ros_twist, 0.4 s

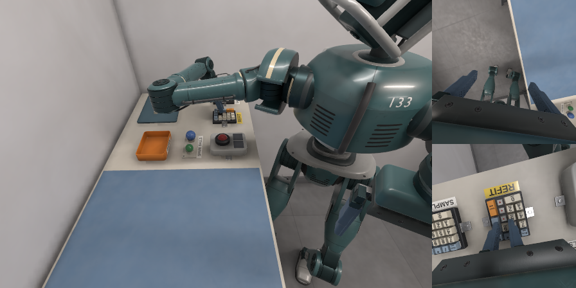R -95 -477 47, -13 28 -95, 87 49 3, 19. L 411 68 276, 0 0 -100, 0 -100 0, 110. Base. Camera 633 -68 586, -63 -39 -67, -50 87 -3

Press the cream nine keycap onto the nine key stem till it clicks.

right_twist: {linear: {x: -0.002, y: 0.003, z: 0.009}, angular: {x: 0.00, y: 0.00, z: 0.00}}
right_gripper: {position: 0.016}
left_twist: {linear: {x: 0.000, y: 0.000, z: 0.000}, angular: {x: 0.00, y: 0.00, z: 0.00}}
left_gripper: {position: 0.110}
cmd_vel: {linear: {x: 0.000, y: 0.000}, angular: {z: 0.000}}
